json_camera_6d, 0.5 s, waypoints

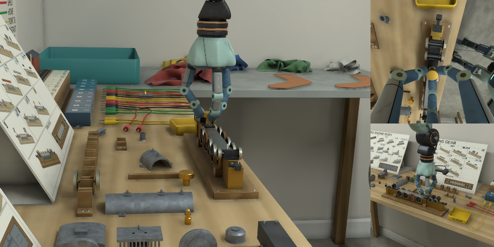R 48 -23 1054, -3 97 23, 96 9 -26, 22, tips 0 -19 146, 17 9 147, -16 9 147. Base. Camera 304, 3 -97 -23
{"arm": {"position": [0.048, -0.023, 1.054], "rotation": [0.272, -0.217, 0.937, 0.962, 0.087, -0.259], "gripper": 0.022, "thumb": [0.000, -0.019, 0.146], "index": [0.017, 0.009, 0.147], "middle": [-0.016, 0.009, 0.147]}, "base": [0.000, 0.000, 0.000]}

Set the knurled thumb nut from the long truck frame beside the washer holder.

{"arm": {"position": [0.048, -0.023, 1.054], "rotation": [0.789, -0.123, 0.603, 0.614, 0.198, -0.764], "gripper": 0.029, "thumb": [0.000, -0.022, 0.146], "index": [0.019, 0.011, 0.146], "middle": [-0.019, 0.011, 0.146]}, "base": [0.000, 0.000, 0.000]}
